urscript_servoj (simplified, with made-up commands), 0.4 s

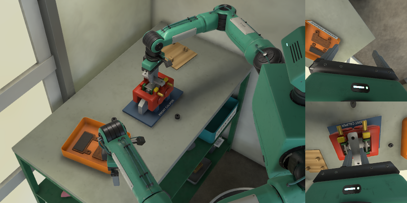R joints 59 74 -59 110 82 -94 70, 509 -450 170, 0 0 -100, 60 80 0, 25. L joints 82 18 -77 81 80 -98 61, 653 45 202, 0 0 -100, 0 100 0, 110. Torso joints 674. Base. Camera 545 810 1415, -2 -67 -74, -100 3 0
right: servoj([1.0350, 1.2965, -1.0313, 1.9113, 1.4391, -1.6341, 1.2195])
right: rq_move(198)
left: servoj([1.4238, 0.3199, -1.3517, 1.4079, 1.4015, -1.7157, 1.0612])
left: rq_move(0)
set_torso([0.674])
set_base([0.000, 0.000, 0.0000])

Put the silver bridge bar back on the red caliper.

right: servoj([1.0199, 1.2958, -1.0366, 1.9084, 1.4291, -1.6155, 1.2169])
right: rq_move(255)
set_base([0.000, 0.000, -0.0003])
